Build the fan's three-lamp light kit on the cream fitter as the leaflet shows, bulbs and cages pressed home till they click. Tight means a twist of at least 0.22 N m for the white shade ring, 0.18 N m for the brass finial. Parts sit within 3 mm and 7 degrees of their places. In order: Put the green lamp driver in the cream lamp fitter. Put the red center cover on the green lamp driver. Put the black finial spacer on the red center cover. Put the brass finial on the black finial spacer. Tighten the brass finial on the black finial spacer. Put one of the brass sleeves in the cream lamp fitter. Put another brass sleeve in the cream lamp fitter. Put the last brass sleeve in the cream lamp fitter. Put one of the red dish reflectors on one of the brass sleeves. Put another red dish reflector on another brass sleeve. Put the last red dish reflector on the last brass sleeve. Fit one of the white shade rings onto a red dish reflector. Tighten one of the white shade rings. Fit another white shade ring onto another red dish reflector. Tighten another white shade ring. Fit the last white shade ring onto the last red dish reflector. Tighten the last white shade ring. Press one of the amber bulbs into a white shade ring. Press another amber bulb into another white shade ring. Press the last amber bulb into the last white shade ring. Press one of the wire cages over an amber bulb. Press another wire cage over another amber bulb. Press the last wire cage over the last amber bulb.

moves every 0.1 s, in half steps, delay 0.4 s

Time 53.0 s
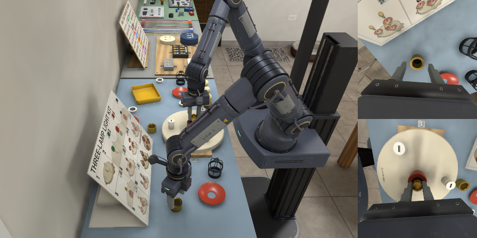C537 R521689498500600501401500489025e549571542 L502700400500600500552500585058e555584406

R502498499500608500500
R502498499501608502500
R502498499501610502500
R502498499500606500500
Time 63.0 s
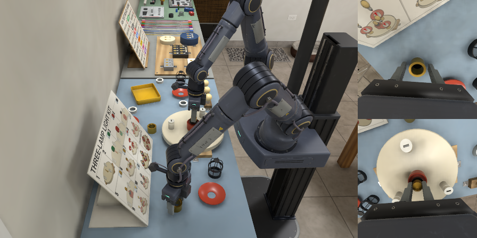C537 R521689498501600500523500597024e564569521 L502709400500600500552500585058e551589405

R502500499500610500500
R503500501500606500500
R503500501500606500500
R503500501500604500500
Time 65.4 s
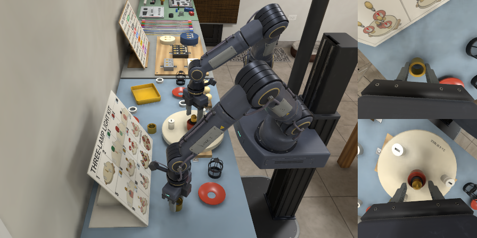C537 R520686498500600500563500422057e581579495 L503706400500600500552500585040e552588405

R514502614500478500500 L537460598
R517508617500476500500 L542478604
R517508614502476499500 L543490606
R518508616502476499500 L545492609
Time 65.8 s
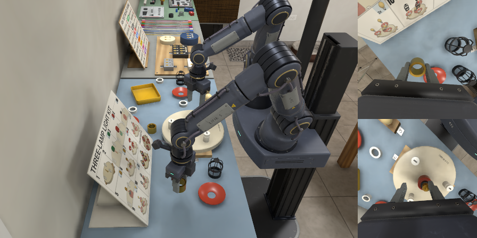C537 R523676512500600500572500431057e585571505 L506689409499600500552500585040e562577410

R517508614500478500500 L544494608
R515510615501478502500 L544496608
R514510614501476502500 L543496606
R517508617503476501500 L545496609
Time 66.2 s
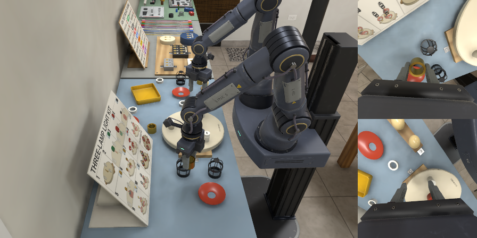C537 R526678536500600500583500444057e580564520 L514684430500600500552500585040e568570417

R515508615502478499500 L543496606
R515508615502478499500 L541500600
R514508614500476500500 L534504586
R517508614501476502500 L530508569
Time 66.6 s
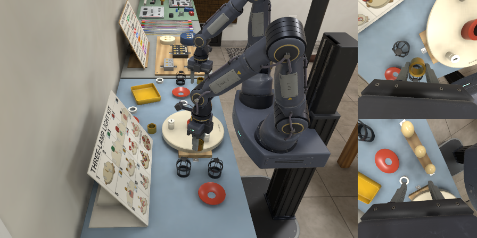C537 R529680560500600499591500459057e575561537 L524684452500600500552500585040e569567424

R515512615503476501500 L520510547
R516520612503476501500 L512512528
R513536600502478499500 L505508511
R514550588500478500500
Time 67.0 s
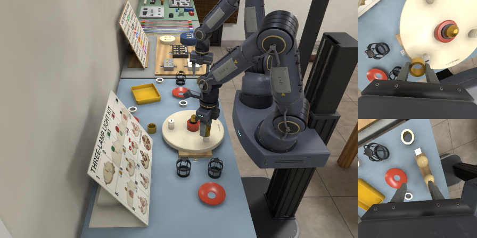C537 R532682583500600499597499475057e572561554 L531684472500600500552500585040e567566433

R511558563500478500500
R508558540501476502500
R505546518501476502500
R504534507501478502500
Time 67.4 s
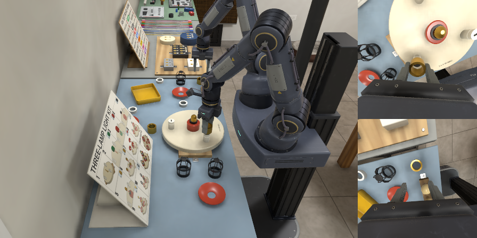C537 R535688606501600500600499491057e565565567 L533686477500600500552500585040e564567438

R502516499501486502500
hold
hold
hold
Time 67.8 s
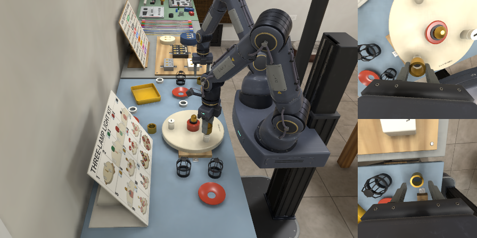C537 R536698613500600499600500506057e556573577 L533686477500600500552500585040e564567438

hold
hold
hold
R501496497 L502500496
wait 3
R503512498 L503502501
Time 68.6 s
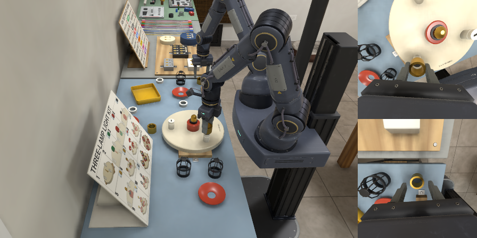C537 R536701613500600500599500513057e556574579 L533686477500600500552500585040e564567438

R502524496502500499500 L503504501
R502534499 L502506499
R502536499500500500500 L502508499
R503528501 L503510498
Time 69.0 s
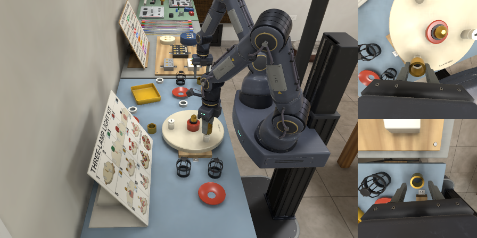C537 R536700613500600500599500513057e556574579 L533686477500600500552500585040e564567438

R502512499 L503512498
R501502497 L503520498
L502526499
L502532499
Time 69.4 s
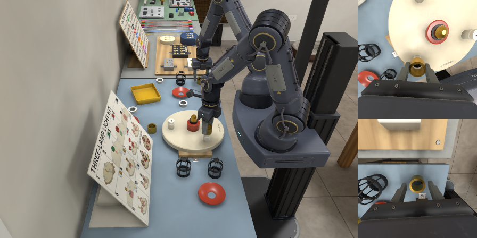C537 R536707613500600500599499513057e551578582 L533688477500600500552500585040e563567439

L502532499
L502528499
L502520499
L502512499
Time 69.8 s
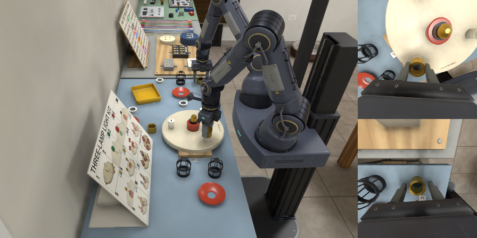C537 R536709613500600500599500513057e550579583 L534692477500600500552500585040e559569441

L502506499
L501502497
hold
hold
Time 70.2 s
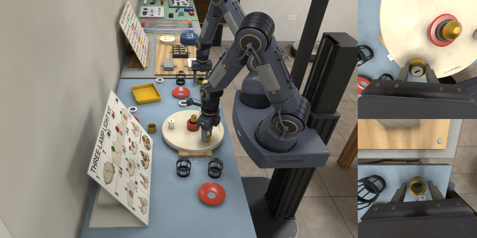C537 R536709613500600500599500513057e550579583 L534698477500600500552500585040e555571445

R502498499500500500471 L502500499500500500518
hold
hold
hold
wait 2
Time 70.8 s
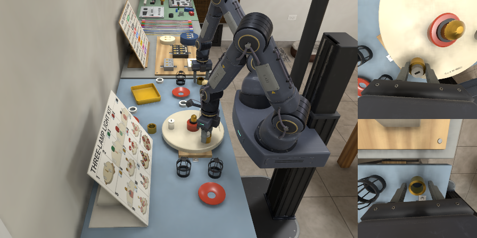C537 R536709613500600500599500512057e550579583 L533699477500600500552500585040e554572445

hold
hold
R502486499 L503488498
R502466499 L503466498
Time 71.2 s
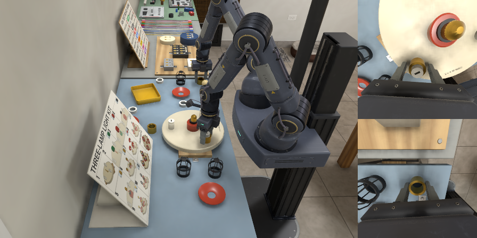C537 R536709613500600500599500512041e550579583 L533699477500600500552500585058e554572445

R501438494500492500500 L499438498
R502414489500480500500 L494414502
R502404474500472500500 L478408507
R500408454500468500500 L456416518
R499424431500468500500 L430442528
R498448412501468497500 L414474537
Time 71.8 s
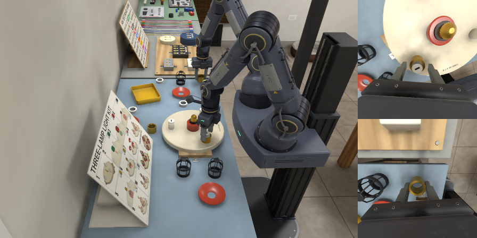C537 R536704613500600500599500513041e554575579 L534695477500600500552500585058e559569441

R496470399501466497500 L404502541e428534532
R497486393500466500500 L403520539
R498496390498468501500 L403530539
R500500389498468501500 L406532540
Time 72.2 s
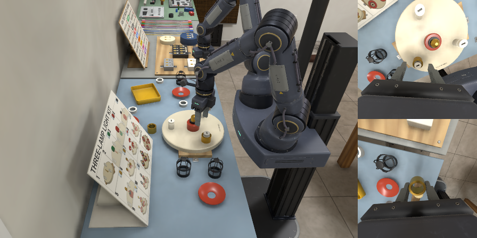C537 R536684604500600500594500535041e573564572 L525676481500600500552500585058e565566437

R499502392500468500500 L408534539
R499502392500468500500 L407538537
R498504390499468498500 L411544536
R498504387497466499500 L419550533
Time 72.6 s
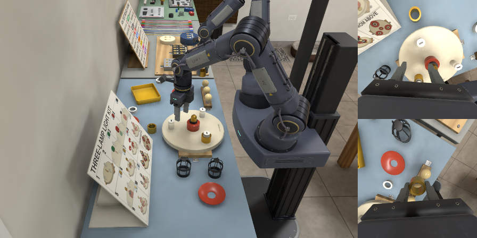C537 R535680582500600501582500557041e584562571 L504679489501600500552500585058e550575444

R499502392498468501500e476496446 L438552525
R500502389498468501500e476498439 L453554520
R499504395498468501500 L473546511
R497506400497468499500 L489536505
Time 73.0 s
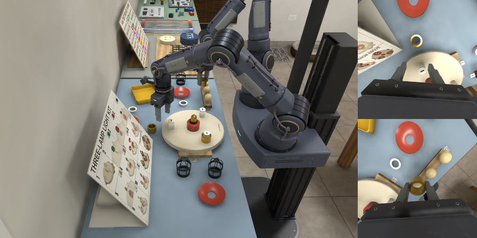C537 R534681560501600501567499574041e581561566 L485687498501600500552499585058e536588454

R499508409499468498500 L498522501
R499510423499468498500 L500508500
R500512442498468501500
R498514465498468501500
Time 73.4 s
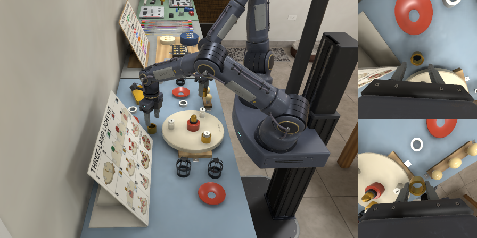C537 R533682538500600501548499588041e576560554 L474697502501600500552500585058e528600460

R499510481498474501500
R500504493
hold
hold
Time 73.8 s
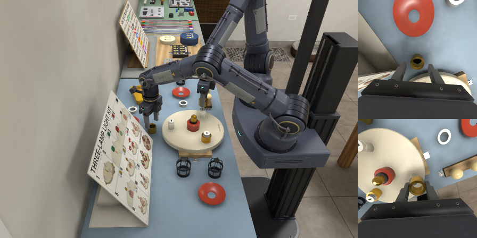C537 R533685522500600501526499597041e571562544 L474700502500600500552500585058e527602461

hold
R503502501 L502512499
R503504501 L502524499
R503506501 L502536496
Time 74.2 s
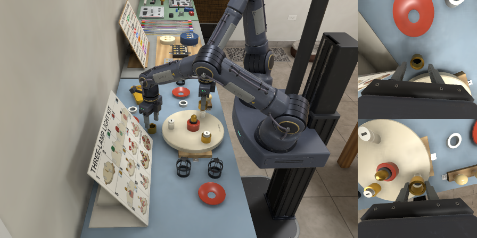C537 R532686519500600500515500599041e569562543 L474700503500600500552500585058e527602461

R502508499 L501536497
R502510499 L502528499
R503514501 L503514501
R503520501
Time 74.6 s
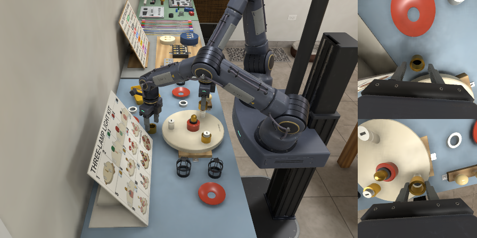C537 R532687519500600500515500599041e568562542 L474704502500600500552500585058e527603461

R503526501
R502530499
R502532499
R502528499
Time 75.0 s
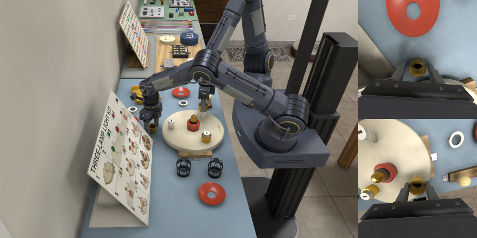C537 R532690519500600500515500599041e567563541 L474709502500600500552500585058e525606462

R503520501
R503512501
R502506499
R502502499
